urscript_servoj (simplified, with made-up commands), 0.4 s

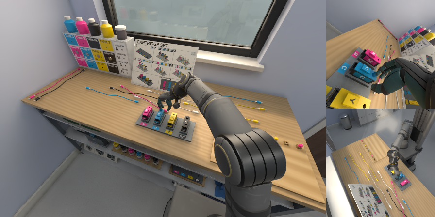R joints -43 23 -14 84 40 52 -63, 444 343 86, 0 0 -100, 25 97 0, 24, tips 12 21 105, 20 57 105, 5 58 105. Torso joints 380. Base. Camera 15 188 553, 65 25 -72, 36 -93 0
servoj([-0.7580, 0.4029, -0.2459, 1.4623, 0.6905, 0.9020, -1.0978])
rq_move(179)
set_thumb([0.012, 0.021, 0.105])
set_index([0.020, 0.057, 0.105])
set_middle([0.005, 0.058, 0.105])
set_torso([0.380])
set_base([0.000, 0.000, 0.0000])

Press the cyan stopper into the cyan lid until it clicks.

servoj([-0.7513, 0.4181, -0.2351, 1.4838, 0.7054, 0.8725, -1.1225])
rq_move(177)
set_thumb([0.013, 0.020, 0.105])
set_index([0.020, 0.058, 0.105])
